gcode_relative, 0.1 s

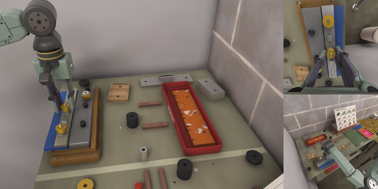R 742 7 83, 0 0 -100, -51 86 0, 26. Base. Camera 391 -442 484, 71 39 -59, 47 -88 -3

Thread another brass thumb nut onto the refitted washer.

G91 G1 X0.0 Y0.0 Z0.0 A0.0 B0.0 C-12.5 S15.2
